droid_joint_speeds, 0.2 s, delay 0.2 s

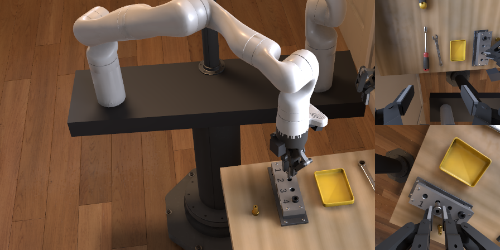R joints 49 63 11 30 -9 88 78, 528 174 95, 0 0 -100, 84 54 0, 16. L joints 33 24 64 85 -21 84 -149, 485 397 266, 0 0 -100, 0 -100 0, 85. Camera 1546 -9 1291, -70 -4 -71, 2 100 -8

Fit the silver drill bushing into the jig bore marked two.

[0.00, 0.00, -0.01, 0.08, 0.00, -0.08, 0.01, 1.00, 0.00, 0.00, 0.00, 0.00, 0.00, 0.00, 0.00, 0.00]
